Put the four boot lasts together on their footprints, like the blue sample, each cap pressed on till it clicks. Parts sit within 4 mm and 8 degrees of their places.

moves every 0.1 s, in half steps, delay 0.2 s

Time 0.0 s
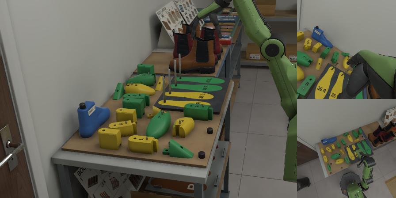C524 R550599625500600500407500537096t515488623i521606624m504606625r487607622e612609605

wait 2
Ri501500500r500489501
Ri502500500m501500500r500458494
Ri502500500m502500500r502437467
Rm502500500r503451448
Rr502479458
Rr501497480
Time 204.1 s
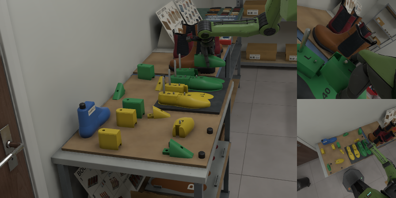C524 R562654703514599499516499599076t515503625i524593626m506595625r490543556e626602668

R500488500502504498500
hold
hold
hold
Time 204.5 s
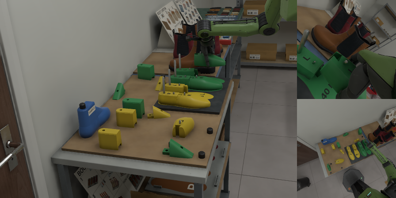C524 R562653703515599499518498598076t515503625i524593626m506595625r490543556e625602669

R500502498e498506500
R500516498e498520500
R500532498e498536500
R500542498e498544500
R498542498e498546500
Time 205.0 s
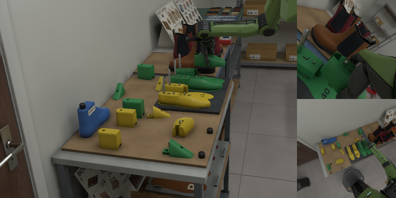C524 R563656703515599499518498598076t515503625i524593626m506595625r490543556e625606669

R498534498e498536500
R500518498e498520500
hold
hold
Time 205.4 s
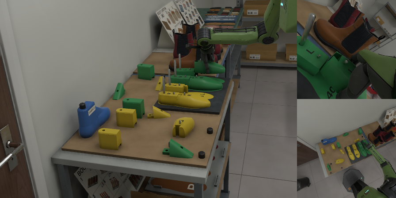C524 R562664703515599499518498598076t515503625i524593626m506595625r490543556e625613669

hold
hold
hold
R500504498
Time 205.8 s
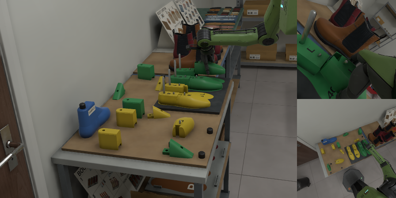C524 R563664703515599499518498598076t515503625i524593626m506595625r490543556e625613669

R500518498e498518498
R500534498e498536500
R498542498e498546500
R498536498e498542500
R498524498e498528498
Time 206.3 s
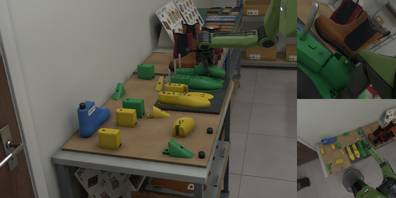C524 R563670703515599499518498598076t515503625i524593626m506595625r490543556e625620669

hold
hold
R502500498500500500500
hold
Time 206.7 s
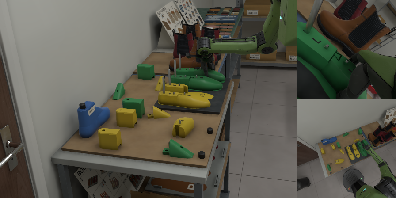C524 R562674703515599499518498598076t515503625i524593626m506595625r490543556e625623669

hold
R502502500t502530497i499484500m500484499
Rt500505500i500497500m500497500
Rt500499500i500501500m500501500
Rt500498500i500502500m500502500
